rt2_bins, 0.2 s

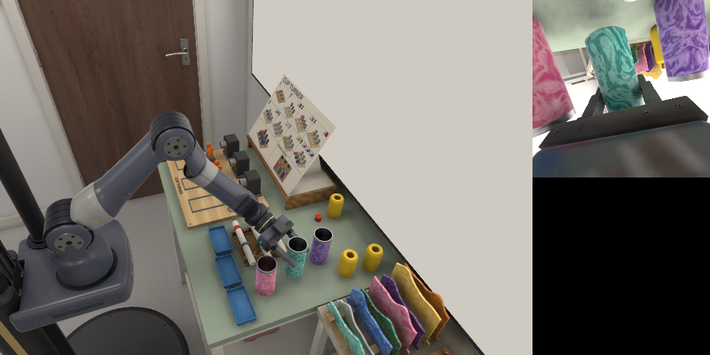R 638 -199 108, 47 -81 -35, 87 50 0, 57. Base. Camera 260 -776 977, 31 70 -65, 93 -37 5

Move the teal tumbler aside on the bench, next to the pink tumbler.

0 128 128 121 128 128 128 147 128 128 128
